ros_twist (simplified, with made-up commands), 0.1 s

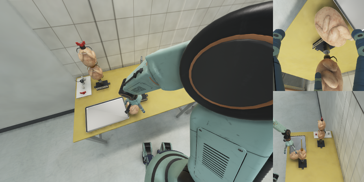R 343 208 176, 23 -16 -96, 82 56 10, 142, tips 0 -82 147, 71 41 147, -71 40 147. Base. Head 0 56. Camera 46 210 754, 56 0 -83, 0 -100 0

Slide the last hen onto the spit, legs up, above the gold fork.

twist: {linear: {x: -0.002, y: 0.108, z: -0.059}, angular: {x: 0.04, y: 0.05, z: 0.02}}
gripper: {position: 0.142}
thumb: {thumb_x: 0.000, thumb_y: 0.000, thumb_z: 0.000}
index: {index_x: 0.000, index_y: 0.000, index_z: 0.000}
middle: {middle_x: 0.000, middle_y: 0.000, middle_z: 0.000}
cmd_vel: {linear: {x: 0.000, y: 0.000}, angular: {z: 0.00}}
head: {pan: 0.00, tilt: 0.00}
